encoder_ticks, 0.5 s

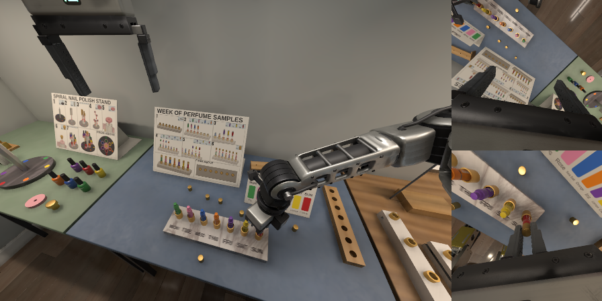R joints 88 45 -113 132 -108 73 62, 295 -148 105, 0 0 -100, 46 -89 0, 15. L joints 128 29 -96 83 -58 106 -124, 431 130 462, 0 0 -100, 0 100 0, 110. Torso joints 444. Base. Camera 124 -13 547, 76 -12 -64, -16 -99 0
3051,2563,765,3546,823,2882,2752,15,3500,2378,955,2989,1383,3255,642,110,444,0,0,2048

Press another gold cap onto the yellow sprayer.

3051,2564,765,3546,822,2882,2752,32,3500,2378,955,2988,1383,3255,642,110,444,0,0,2048
